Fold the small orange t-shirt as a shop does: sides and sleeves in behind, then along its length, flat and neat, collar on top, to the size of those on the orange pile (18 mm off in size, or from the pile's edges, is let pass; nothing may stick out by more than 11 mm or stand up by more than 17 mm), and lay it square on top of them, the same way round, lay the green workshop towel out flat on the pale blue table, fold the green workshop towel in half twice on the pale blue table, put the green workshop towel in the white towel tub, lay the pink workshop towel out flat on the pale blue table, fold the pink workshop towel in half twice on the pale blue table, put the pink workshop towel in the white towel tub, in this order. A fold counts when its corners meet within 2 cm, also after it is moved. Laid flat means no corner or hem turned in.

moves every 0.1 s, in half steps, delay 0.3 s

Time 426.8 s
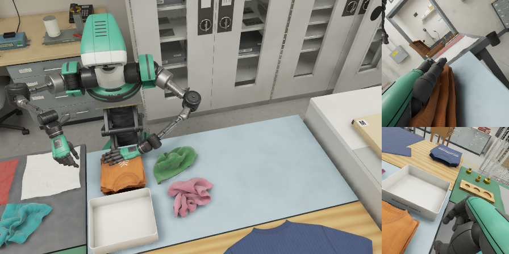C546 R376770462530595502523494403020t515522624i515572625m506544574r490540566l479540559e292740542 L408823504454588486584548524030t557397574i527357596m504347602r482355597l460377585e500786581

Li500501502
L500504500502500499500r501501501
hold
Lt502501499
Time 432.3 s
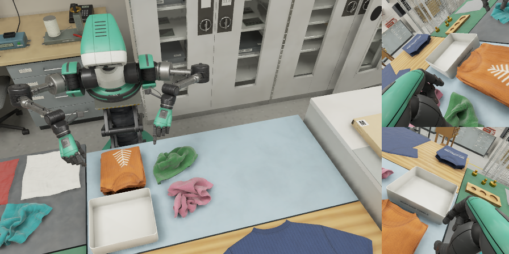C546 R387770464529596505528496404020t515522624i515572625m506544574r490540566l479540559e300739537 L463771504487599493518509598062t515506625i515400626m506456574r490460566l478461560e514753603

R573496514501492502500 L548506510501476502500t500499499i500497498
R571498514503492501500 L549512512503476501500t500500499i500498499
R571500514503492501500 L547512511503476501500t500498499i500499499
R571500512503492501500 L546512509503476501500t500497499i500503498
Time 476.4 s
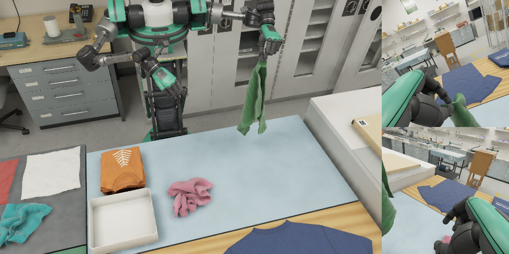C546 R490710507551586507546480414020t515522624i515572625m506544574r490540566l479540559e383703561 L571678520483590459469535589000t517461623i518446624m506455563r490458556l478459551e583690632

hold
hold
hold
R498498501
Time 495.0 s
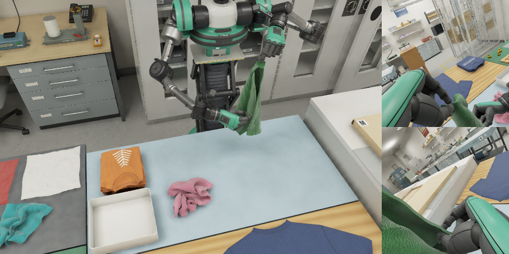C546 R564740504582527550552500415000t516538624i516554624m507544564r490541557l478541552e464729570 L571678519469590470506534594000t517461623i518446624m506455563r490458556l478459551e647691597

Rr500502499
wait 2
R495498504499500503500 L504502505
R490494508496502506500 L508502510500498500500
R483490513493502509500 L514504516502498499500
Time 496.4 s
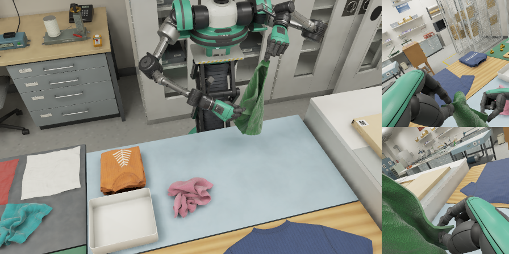C546 R556736510578546541548497412000t513541623i522553624m507545563r490543556l478542551e449722573 L578681526471591471503531595000t517461623i518446624m506455563r490458556l478459551e652693604

R479476523487504517500 L519514523506496498500e519498527
R479476525487504517500 L519514523
R479478525489506517500 L519516523504498499500
R479476525489506517500 L518516521506496498500
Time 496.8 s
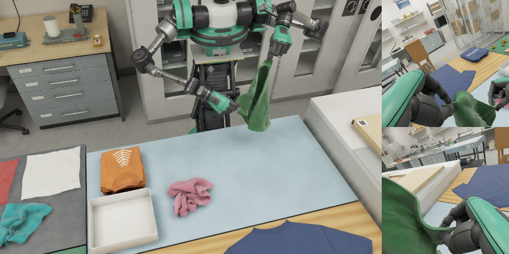C546 R551732514574558534545495411000t511541623i518554624m507545563r490543556l478542551e440713575 L583684531473592473501528596000t517461623i518446624m506455563r490458556l478459551e656692609

R482476526490506519500 L517518522506496498500
R482476526490506519500 L517518522504496499500
R482476526490506519500 L517518522504498499500
R484476525489504517500 L517516522503498497500
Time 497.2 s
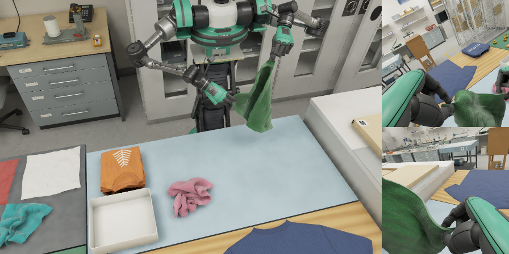C546 R547728519567569526541493409000t510541623i517553624m507545563r490543556l478542551e434707577 L586688535475593475499526597000t517461623i518446624m506455563r490458556l478459551e659693614

R484474527489506517500 L514518520503498497500
R484476527490506519500 L514518520504496499500
R484474527490506519500 L514520520506496498500
R486474526490506519500 L514520520506496498500
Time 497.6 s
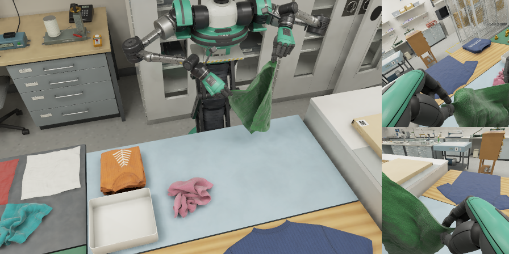C546 R543724523560578517538491408000t510541623i517553624m507545563r490543556l478542551e431702579 L590691540477594476498524597000t517461623i518446624m506455563r490458556l478459551e661694620

R486474526490506519500 L513522519
R489474528490506519500 L511520517504498499500
R489472528492506518500 L511520519504496499500
R489472528492506518500 L509522518504496499500
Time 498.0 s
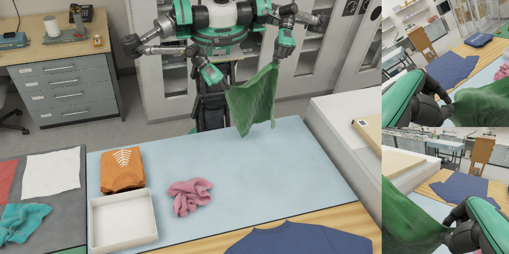C546 R539719528550586509535489407000t510541623i517553624m507545563r490543556l478542551e430699580 L592696544478595479496521598000t517461623i518446624m506455563r490458556l478459551e663694625

R489472528492508518500 L509524518504496499500
R491472529492508518500 L509524518506498498500
R493470528492506518500 L509522518504498499500
R493472526492506518500 L508522516504498499500
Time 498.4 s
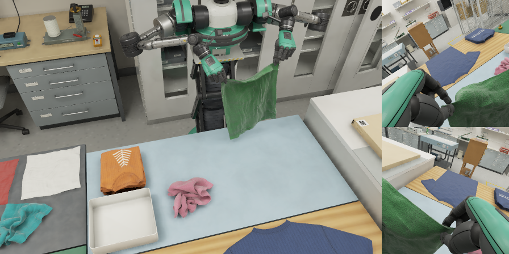C546 R537714533539592501532487406000t510541623i517553624m507545563r490543556l478542551e430695579 L594700547479596480493519598000t517461623i518446624m506455563r490458556l478459551e664694630

R494476524494506517500 L506520515504498499500
R496482518494504513500 L504516511504498499500
R497486514497502510500 L503512508
R498492507498502505500
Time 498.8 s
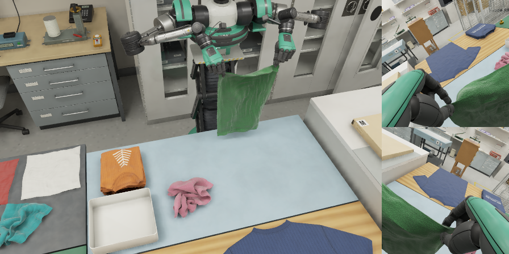C546 R535708538528596494529485405000t510541623i517553624m507545563r490543556l478542551e433692576 L596705551481597483492516598000t517461623i518446624m506455563r490458556l478459551e665693635

hold
hold
hold
hold
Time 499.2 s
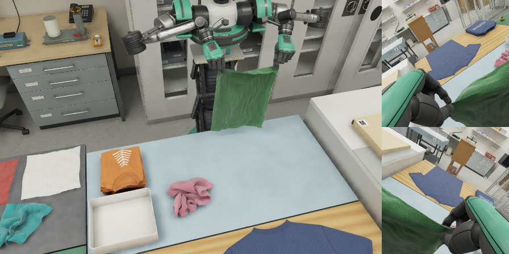C546 R534706540523597491528485405000t510541623i517553624m507545563r490543556l478542551e434691574 L596707552481597484492515598000t517461623i518446624m506455563r490458556l478459551e666693636

hold
hold
hold
hold
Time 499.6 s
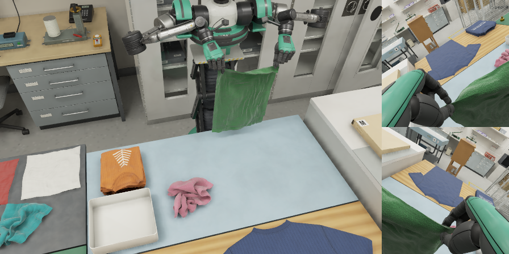C546 R534706540523597491528485405000t510541623i517553624m507545563r490543556l478542551e434691574 L596707552481597484492515598000t517461623i518446624m506455563r490458556l478459551e666693636

hold
hold
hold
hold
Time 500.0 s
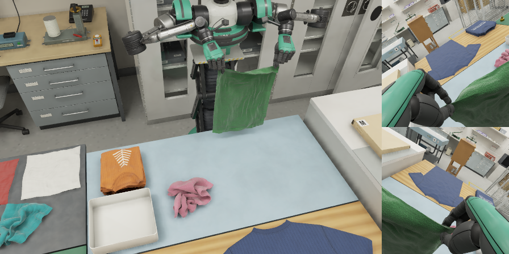C546 R534706540523597491528485405000t510541623i517553624m507545563r490543556l478542551e434691574 L596707552481597484492515598000t517461623i518446624m506455563r490458556l478459551e666693636

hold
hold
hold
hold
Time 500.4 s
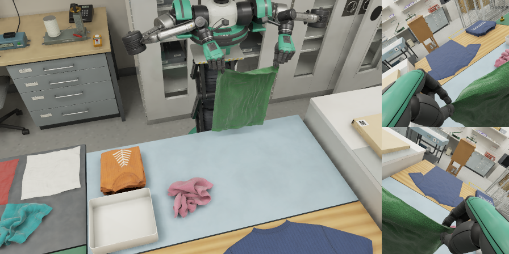C546 R534706540523597491528485405000t510541623i517553624m507545563r490543556l478542551e434691574 L596707552481597484492515598000t517461623i518446624m506455563r490458556l478459551e666693636

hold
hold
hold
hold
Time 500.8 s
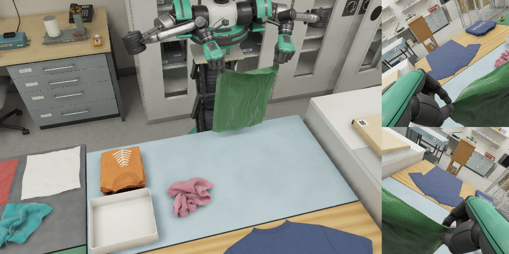C546 R534706540523597491528485405000t510541623i517553624m507545563r490543556l478542551e434691574 L596707552481597484492515598000t517461623i518446624m506455563r490458556l478459551e666693636

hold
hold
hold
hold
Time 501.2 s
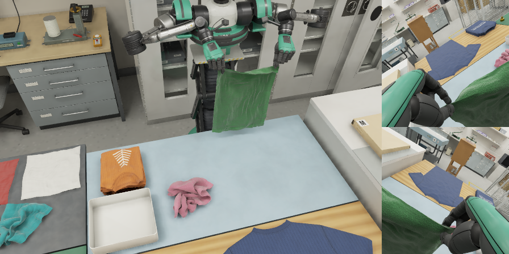C546 R534706540523597491528485405000t510541623i517553624m507545563r490543556l478542551e434691574 L596707552481597484492515598000t517461623i518446624m506455563r490458556l478459551e666693636

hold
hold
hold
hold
